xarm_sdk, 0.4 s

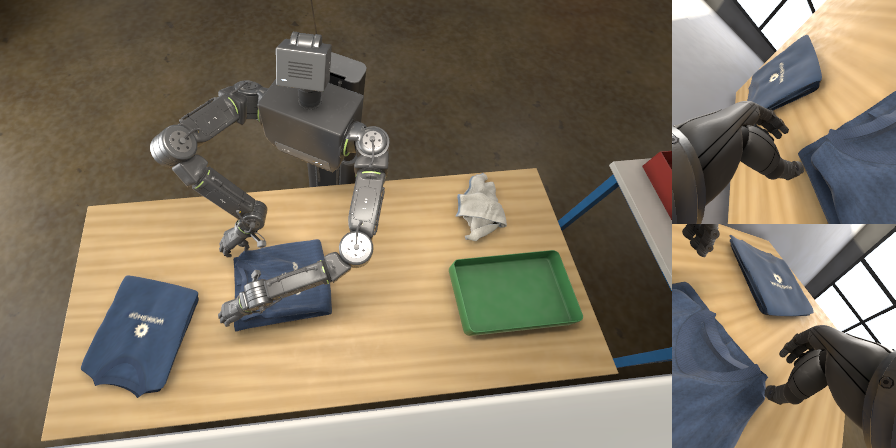R 449 -92 112, -1 1 -100, 71 -71 -1, 44, tips 13 12 104, 18 69 105, 3 69 105, -11 69 103, -22 68 94. L 626 16 112, -1 1 -100, -59 81 1, 44, tips 13 -12 105, 18 -68 105, 3 -69 105, -11 -69 102, -23 -70 92. Base. Camera 756 402 1320, -40 -18 -90, -42 91 1
right.set_servo_cartesian([448.9, -91.8, 112.1, -179.3, 0.0, 45.0])
right.set_gripper_position(463)
right.move_thumb(12.7, 12.1, 104.4)
right.move_index(17.9, 68.7, 105.1)
right.move_middle(3.0, 68.5, 105.0)
right.move_ring(-10.6, 69.5, 102.5)
right.move_little(-22.1, 67.7, 93.5)
left.set_servo_cartesian([625.9, 15.8, 112.2, 179.2, 0.0, -143.7])
left.set_gripper_position(466)
left.move_thumb(12.8, -12.0, 104.8)
left.move_index(17.6, -68.2, 105.3)
left.move_middle(3.4, -69.4, 105.4)
left.move_ring(-10.8, -69.0, 102.4)
left.move_little(-23.5, -70.3, 92.1)
base.move(0.0, 0.0, 0.0)

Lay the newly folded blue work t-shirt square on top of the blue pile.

right.set_servo_cartesian([447.5, -96.7, 63.6, -176.8, -0.2, 41.4])
right.set_gripper_position(475)
right.move_thumb(12.7, 10.6, 104.4)
right.move_index(17.9, 68.3, 106.0)
right.move_middle(4.1, 68.2, 105.0)
right.move_ring(-10.6, 69.0, 102.5)
right.move_little(-23.2, 69.9, 91.5)
left.set_servo_cartesian([615.8, 6.7, 63.7, 176.7, -0.1, -143.7])
left.set_gripper_position(470)
left.move_thumb(12.9, -10.6, 104.8)
left.move_index(17.7, -68.0, 105.3)
left.move_middle(3.4, -68.3, 105.4)
left.move_ring(-10.8, -68.4, 102.3)
left.move_little(-23.5, -71.2, 91.7)
